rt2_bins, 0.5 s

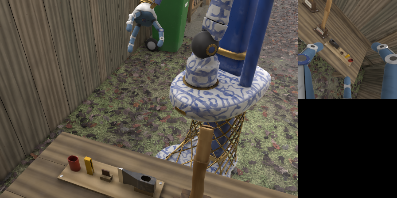R 345 -69 1128, 65 53 -54, 68 -72 12, 123, tips 0 -70 147, 60 35 147, -60 35 147. Base. Camera 854 565 1441, -54 -62 -57, -75 66 -1

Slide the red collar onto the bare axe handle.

0 185 119 82 87 164 171 89 128 136 128 117 121 128 139 121 128 128 128 128
